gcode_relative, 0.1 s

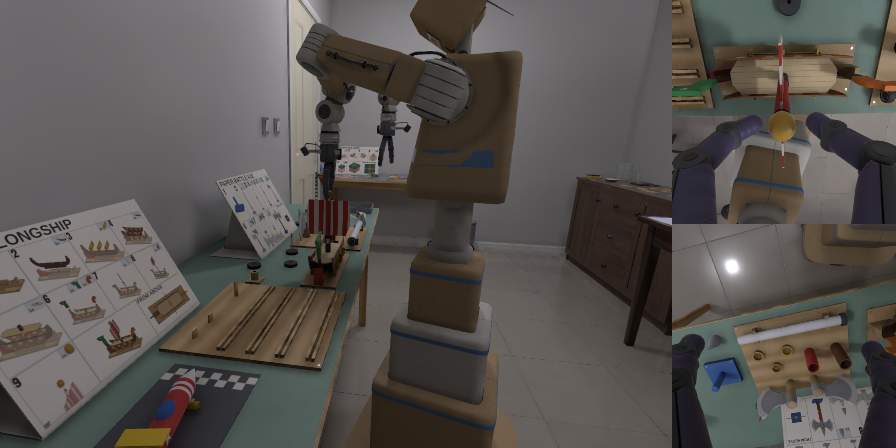R 307 -352 314, 0 0 -100, 0 100 0, 126, tips 0 -74 146, 0 74 147. L 368 30 240, 1 1 -100, 28 -96 0, 36, tips 0 27 146, 0 -26 147. Base. Camera -105 1007 423, 40 -88 -25, -91 -42 2

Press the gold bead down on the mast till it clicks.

T2 G91 G1 X0.1 Y-0.2 Z0.4 A0.0 B0.0 C0.0 S35.5
